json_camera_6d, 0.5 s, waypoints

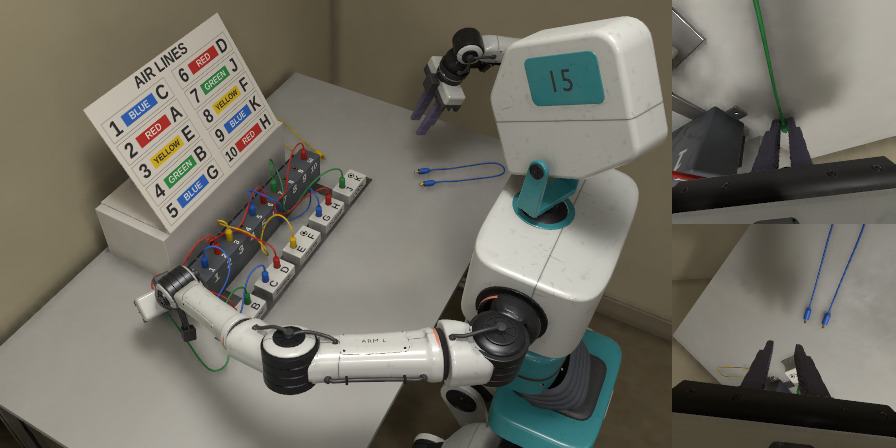R 206 -249 1650, -31 52 79, 23 85 -47, 36. L -373 172 1433, -35 23 91, -80 43 -42, 14. Base. Camera 1173, 1 -69 -72
{"right": {"position": [0.206, -0.249, 1.650], "rotation": [0.923, -0.041, 0.383, 0.234, 0.850, -0.471], "gripper": 0.036}, "left": {"position": [-0.373, 0.172, 1.433], "rotation": [0.483, 0.875, -0.037, -0.803, 0.425, -0.418], "gripper": 0.014}, "base": [0.000, 0.000, 0.000]}

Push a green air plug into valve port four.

{"right": {"position": [0.206, -0.249, 1.650], "rotation": [0.923, -0.042, 0.383, 0.234, 0.850, -0.471], "gripper": 0.036}, "left": {"position": [-0.359, 0.154, 1.389], "rotation": [0.394, 0.916, -0.079, -0.843, 0.326, -0.429], "gripper": 0.000}, "base": [0.000, 0.000, 0.000]}
